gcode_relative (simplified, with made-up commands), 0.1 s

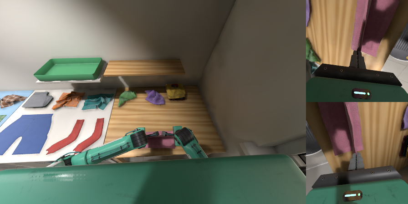R 380 -166 94, 38 0 -92, 92 0 38, 2. L 382 55 95, 39 0 -92, -92 0 -39, 3. Base. Head -3 52. Camera 128 -4 792, 62 -3 -78, -5 -100 0

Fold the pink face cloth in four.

T1 G91 G1 X-6.7 Y0.2 Z-7.9 A-0.5 B-1.6 C0.0 S1.7
T2 G91 G1 X-7.7 Y0.4 Z-7.9 A-0.1 B-1.7 C-0.1 S0.3
